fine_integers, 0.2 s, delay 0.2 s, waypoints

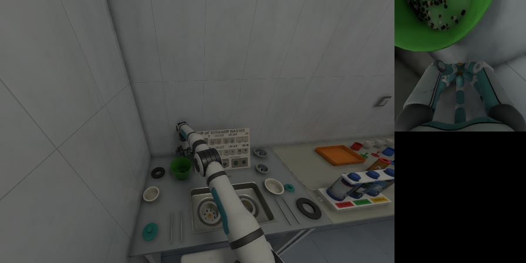R 787 173 912, 1 -3 -100, 100 8 1, 13, tips 0 -14 145, 14 -5 146, 8 11 145, -9 12 145, -15 -5 146. Base. Camera 32 177 1648, 81 -10 -57, -13 -99 0
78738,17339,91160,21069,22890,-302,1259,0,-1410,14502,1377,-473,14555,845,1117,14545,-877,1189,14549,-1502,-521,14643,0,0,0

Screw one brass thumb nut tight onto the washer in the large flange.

76786,18262,97410,21071,22891,-305,0,0,-1174,14382,906,-333,14247,467,630,14210,-547,739,14251,-842,-274,14195,-1,-23,0
